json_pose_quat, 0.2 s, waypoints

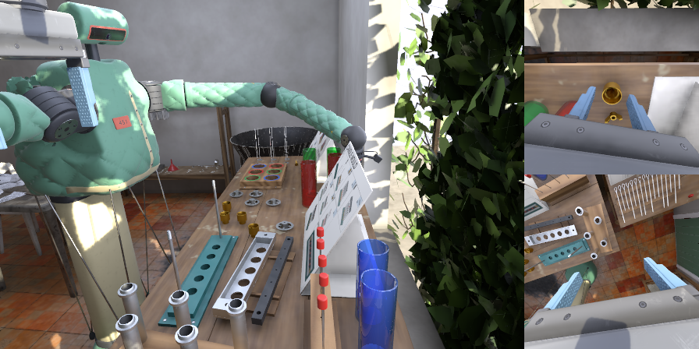R 606 -688 466, 0 0 -100, 0 -100 0, 110. L 940 148 46, 0 0 -100, -12 -99 0, 56. Camera 946 -962 510, -28 90 -32, 96 27 -7
{"right": {"position": [0.606, -0.688, 0.466], "rotation": [0.000, -1.000, 0.000, 0.001], "gripper": 0.110}, "left": {"position": [0.940, 0.148, 0.046], "rotation": [0.002, 0.998, -0.060, 0.001], "gripper": 0.056}}

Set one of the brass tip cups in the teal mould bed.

{"left": {"position": [0.940, 0.148, 0.038], "rotation": [0.002, 0.998, -0.059, 0.001]}}
